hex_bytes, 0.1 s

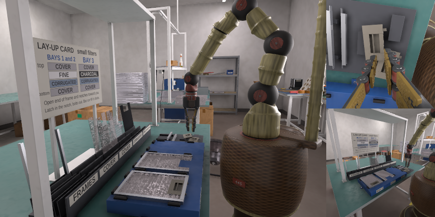R 152 321 1179, -1 100 0, 100 1 -4, 15. Base. Camera 1152, 0 17 98, 100 2 0

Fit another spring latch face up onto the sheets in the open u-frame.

7FE806810800800800E68800800800
